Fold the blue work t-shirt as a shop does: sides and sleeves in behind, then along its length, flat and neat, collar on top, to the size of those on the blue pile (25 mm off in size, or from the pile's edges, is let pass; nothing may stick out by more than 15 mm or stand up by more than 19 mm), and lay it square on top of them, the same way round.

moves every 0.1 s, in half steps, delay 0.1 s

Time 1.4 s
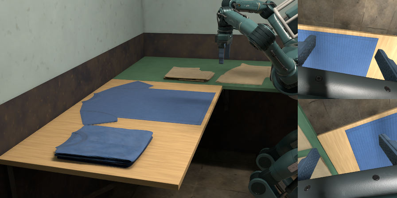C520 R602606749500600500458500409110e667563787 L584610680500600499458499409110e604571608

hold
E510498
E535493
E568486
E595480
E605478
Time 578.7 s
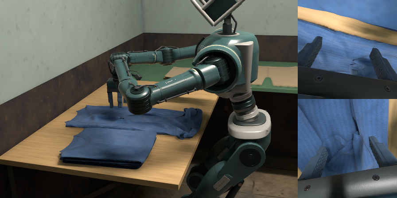C520 R462656663498600492476492403081e518611721 L465646628502599510403499524089e484611552

R494478514510500497504
R493484512508500498500
R494488508506500498500
R497494503504500499500
hold
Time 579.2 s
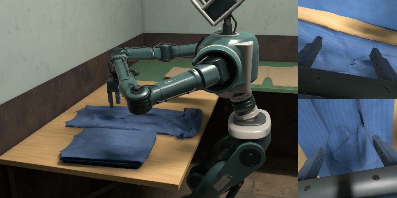C520 R461651666500600500476500403090e516606718 L465646628502599510403499524089e484611552

hold
R499500502500496500500 L499500502
R500500506500492500500 L497500505
R498500509500488500500 L496502509502498499500
R497500511500484500497 L497502511502498499497
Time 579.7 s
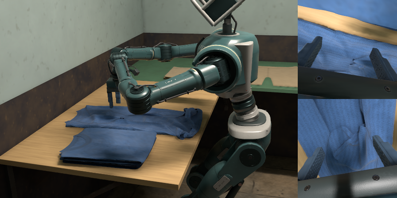C520 R460651667500600500480500402090e516606718 L465646629502599510403499524089e484611553

R496500514500480500500 L496502516502498499500
R494500516501478502500 L497502518502496499500
R493500519501474502500 L495504520504496499500
R493500521502470499500 L493504521504496499497
R493502521502466499500 L494504523504496499500
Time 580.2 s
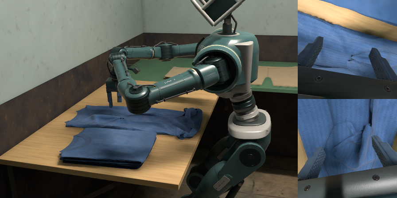C520 R459651672499600500504500400087e517606721 L464647634503599513402500520083e483612556

R493502521500464500497 L494504524504496499500
R491502521500464500500 L493506525504496499500
R491502519500464500500 L493506525504496499495
R491502519500464500500e502490508 L493508525504494499500
R490502517500464500500 L493506525504494501500
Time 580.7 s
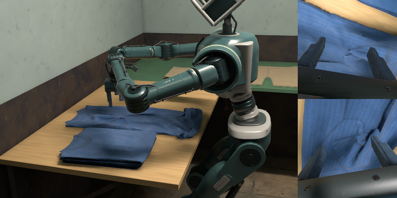C520 R456652677499600500537500407084e518605723 L462649641503599517401500516078e482613561

R492502515502466499500 L491506526504496501500
R492502515502466499496 L492508523504496499496
R491502513500464500500 L492508523504496499500
R489502512498464501496 L493508525504496501500
R490504507494464502500 L493508525504496501500
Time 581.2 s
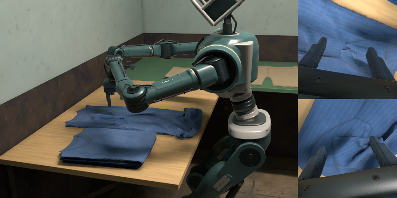C520 R454652681499600499565500424076e518604723 L460651647503598521401500512074e481614566

R489504505490466503500 L492508523504496501496
R490504507490466503500 L490508524504496499500
R490504507490466503495 L492510523504498499500
R489506505490466503500 L492510523504498501500
R489508505491466505497 L492510523504496501495
